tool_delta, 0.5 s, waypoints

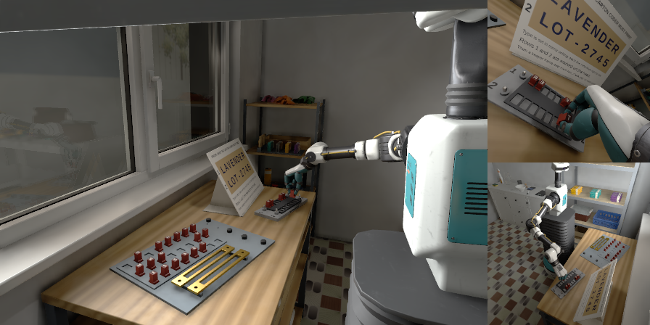R 229 464 1313, 0 100 0, -81 0 59, 6, tips 15 30 125, 16 58 125, 7 44 70, -10 40 62, -21 40 56. Base. Camera 544, 0 25 97, 100 -2 0

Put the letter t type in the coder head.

R501500514501500500494t501504499i501497499m500500500r500500500l500500500
